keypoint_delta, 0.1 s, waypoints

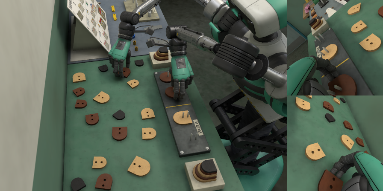R -97 749 894, -1 100 -1, -42 -1 -91, 53, tips 15 8 125, 23 76 126, 6 76 126, -10 40 66, -22 39 59. L 113 729 747, -2 100 -3, -17 3 98, 56, tips 13 -9 124, 24 -80 125, 7 -80 126, -10 -41 60, -21 -40 54. Camera 1624, -1 71 70, 100 1 0

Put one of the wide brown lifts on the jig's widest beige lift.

R500505501494499485507500514t500505500i500498499m500496499r500500498l500500499 L500503500502500486497501514t501494500i500502501m500502499r500500500l500500500
